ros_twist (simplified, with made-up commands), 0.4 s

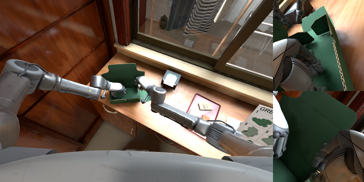R 613 6 99, 38 25 -89, 76 46 45, 12, tips 16 37 134, 25 64 135, 7 66 136, -11 65 131. L 571 147 19, 1 -1 -100, -39 92 -1, 31, tips 15 -27 134, 24 -74 135, 7 -74 135, -11 -76 131. Base. Head 2 58. Camera 121 2 816, 53 2 -85, 4 -100 0

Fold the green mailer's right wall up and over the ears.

right_twist: {linear: {x: -0.027, y: -0.056, z: 0.038}, angular: {x: 0.10, y: 0.98, z: -0.99}}
right_gripper: {position: 0.029}
right_thumb: {thumb_x: -0.002, thumb_y: -0.014, thumb_z: 0.000}
right_index: {index_x: 0.000, index_y: 0.014, index_z: 0.000}
right_middle: {middle_x: 0.000, middle_y: 0.013, middle_z: -0.001}
right_ring: {ring_x: 0.000, ring_y: 0.014, ring_z: 0.000}
left_twist: {linear: {x: 0.000, y: 0.001, z: 0.000}, angular: {x: 0.00, y: 0.00, z: 0.00}}
left_gripper: {position: 0.016}
left_thumb: {thumb_x: 0.000, thumb_y: 0.000, thumb_z: 0.000}
left_index: {index_x: 0.000, index_y: 0.000, index_z: 0.000}
left_middle: {middle_x: 0.000, middle_y: 0.000, middle_z: 0.000}
left_ring: {ring_x: 0.000, ring_y: 0.000, ring_z: 0.000}
cmd_vel: {linear: {x: 0.000, y: 0.000}, angular: {z: 0.000}}
head: {pan: 0.00, tilt: 0.00}
